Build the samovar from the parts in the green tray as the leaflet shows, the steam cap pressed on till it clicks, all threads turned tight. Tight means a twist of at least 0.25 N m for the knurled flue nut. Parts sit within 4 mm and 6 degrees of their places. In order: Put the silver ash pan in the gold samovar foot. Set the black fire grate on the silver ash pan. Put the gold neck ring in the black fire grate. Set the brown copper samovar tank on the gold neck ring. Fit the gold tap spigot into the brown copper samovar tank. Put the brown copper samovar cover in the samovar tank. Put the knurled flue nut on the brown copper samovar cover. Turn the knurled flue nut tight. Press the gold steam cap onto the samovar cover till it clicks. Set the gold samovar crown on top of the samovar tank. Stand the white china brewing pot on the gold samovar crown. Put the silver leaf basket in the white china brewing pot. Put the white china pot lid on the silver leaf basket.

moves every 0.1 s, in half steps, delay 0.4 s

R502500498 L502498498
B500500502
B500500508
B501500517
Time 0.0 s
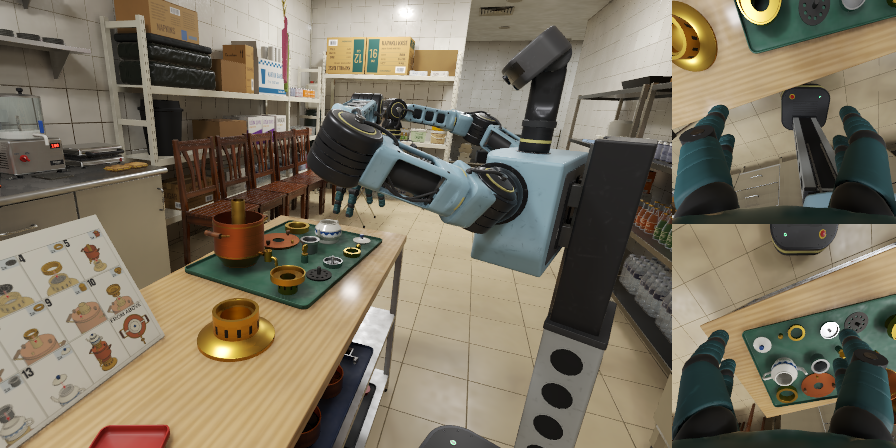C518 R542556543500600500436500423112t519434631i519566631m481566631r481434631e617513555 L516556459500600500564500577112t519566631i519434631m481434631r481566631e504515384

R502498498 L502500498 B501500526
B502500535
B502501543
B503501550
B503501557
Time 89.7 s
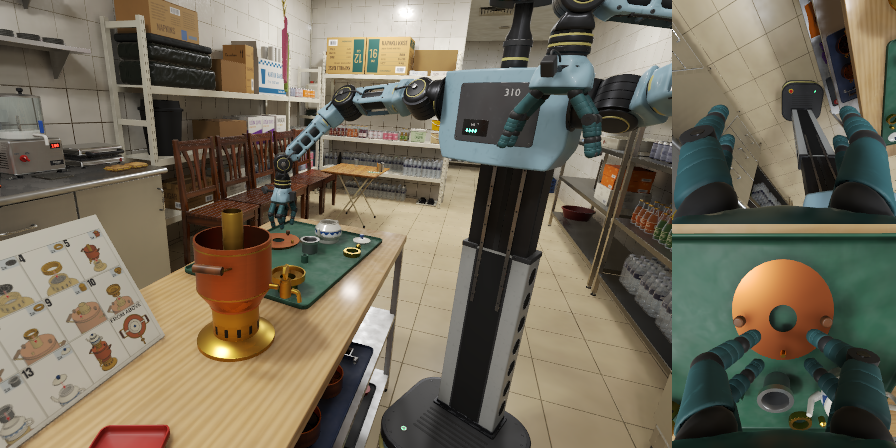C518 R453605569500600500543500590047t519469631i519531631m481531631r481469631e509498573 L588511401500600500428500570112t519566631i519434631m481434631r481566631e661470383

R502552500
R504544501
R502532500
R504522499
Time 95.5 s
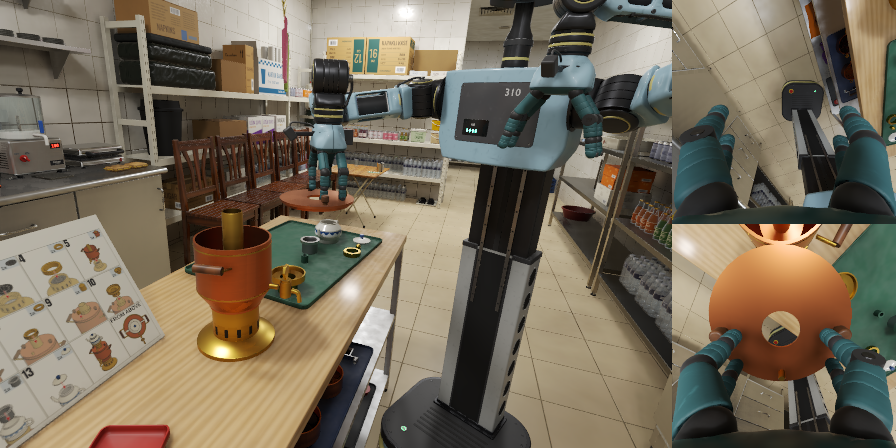C518 R496541436500600501469499595082t519448632i519546633m481557631r481444631e495504513 L588511401500600500428500570112t519566631i519434631m481434631r481566631e661470383

hold
hold
R502498502
hold
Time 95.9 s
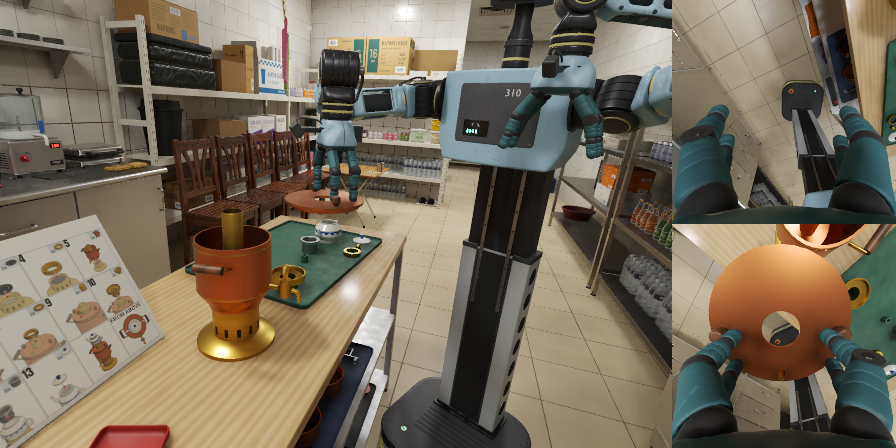C518 R499539426500600501463499593082t519448632i519546633m481557631r481444631e499500501 L588511401500600500428500570112t519566631i519434631m481434631r481566631e661470383

hold
B505504494
B513511483
B523518469
Rt499464484 B532525458
B540530448
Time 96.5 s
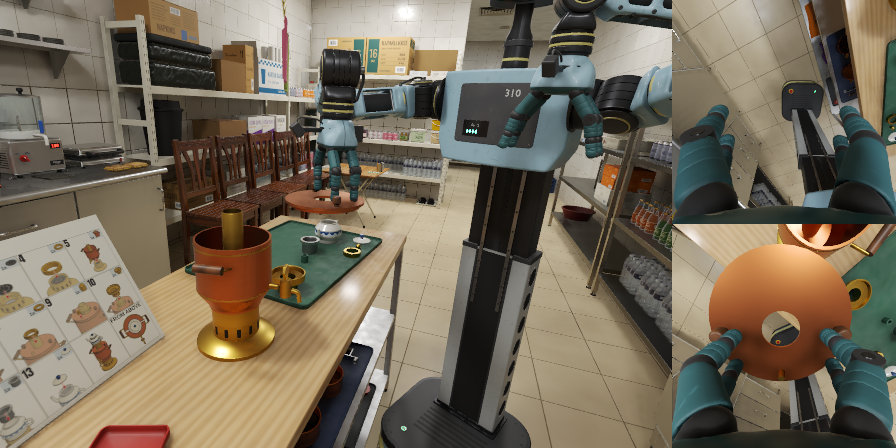C518 R500539425500600500463500593082t519448632i519546633m481557631r481444631e499500501 L588511401500600500428500570112t519566631i519434631m481434631r481566631e661470383

B546535440
B551538433
B554540429
B556540428
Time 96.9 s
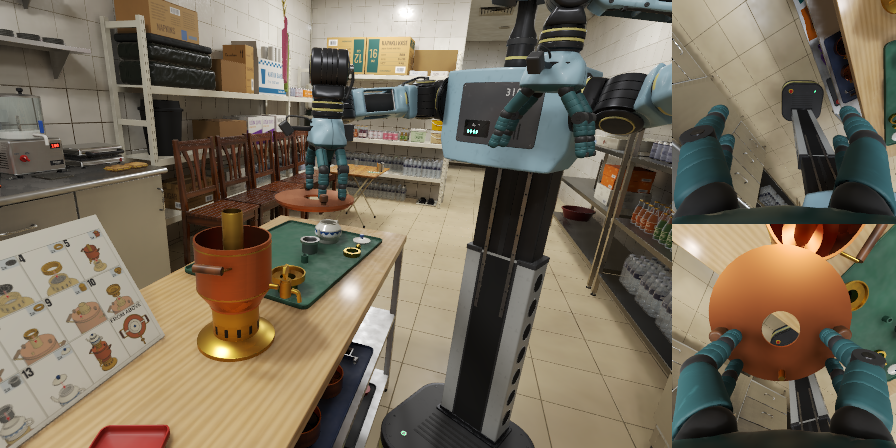C518 R493539425500600500471500596082t519448632i519546633m481557631r481444631e498500499 L579511394500600500434500575112t519566631i519434631m481434631r481566631e650470369

B554540430
B551538434
Rt500464484 B546534440
B540530449
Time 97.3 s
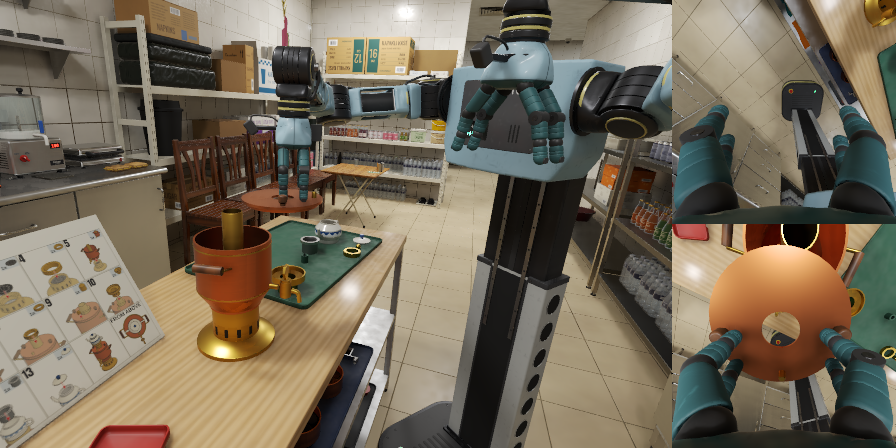C518 R477539423500600500489500599082t518448632i519546633m481557631r481444631e496500496 L556511376500600500449500586112t519566631i519434631m481434631r481566631e621470340

B531524459
Rt501464484 B522518470
B513510483
hold
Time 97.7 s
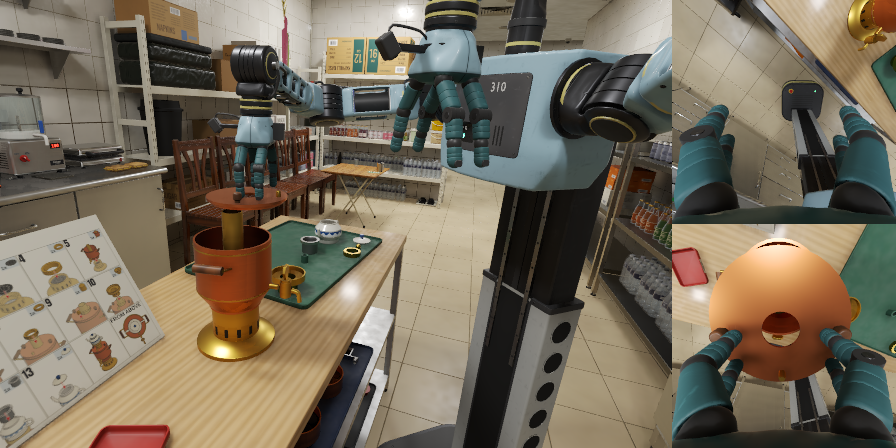C518 R460539424500600501508499600082t518448632i519546633m481557631r481444631e493500493 L528511363500600501466500594112t519566631i519434631m481434631r481566631e586470316

hold
hold
hold
hold
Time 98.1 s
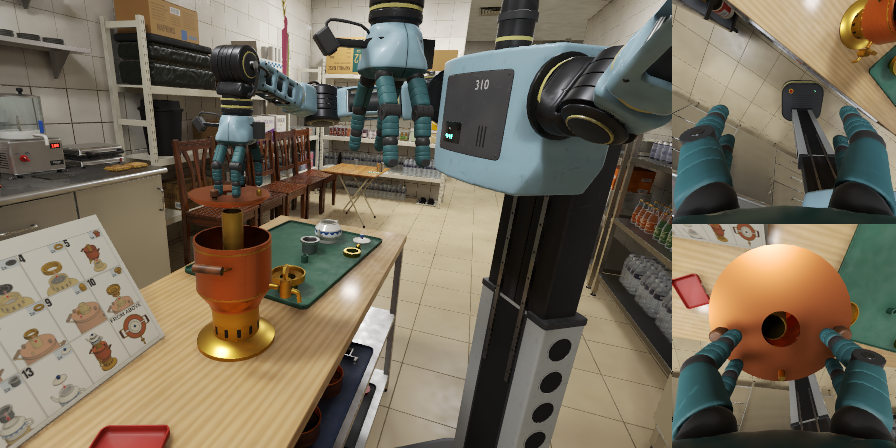C518 R452539427500600500517500599082t519448632i519546633m481557631r481444631e491500492 L514511360500600500475500597112t519566631i519434631m481434631r481566631e568470306

Rt499464484
hold
hold
hold
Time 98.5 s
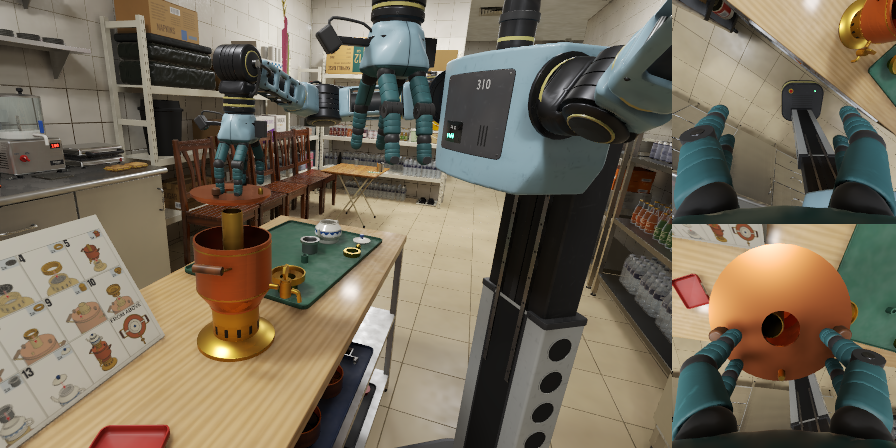C518 R453539427500600500517500599082t519448632i519546633m481557631r481444631e491500491 L515511360500600500475500597112t519566631i519434631m481434631r481566631e567470306

R509504495500498500500
R510510485502494498500
R513518478502492498500
R513518478
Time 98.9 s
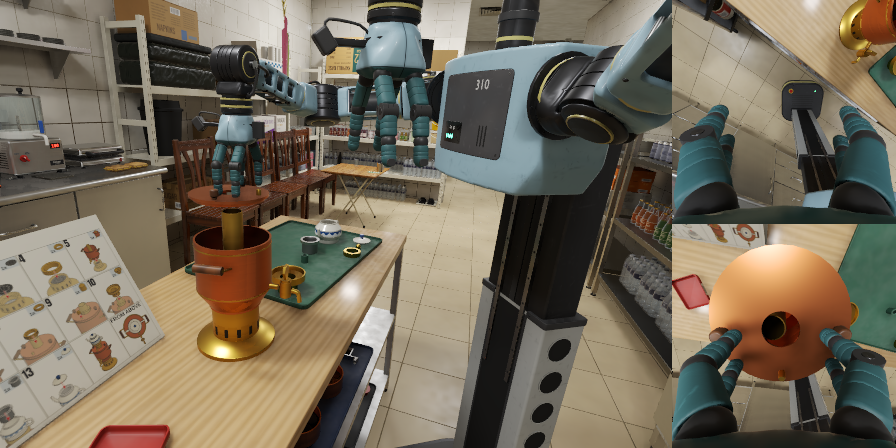C518 R452539427500600500517500599082t518448632i519546633m481557631r481444631e491500491 L514511360500600500475500597112t519566631i519434631m481434631r481566631e567470306

R510514485
hold
R504500501500498502500
R504498503
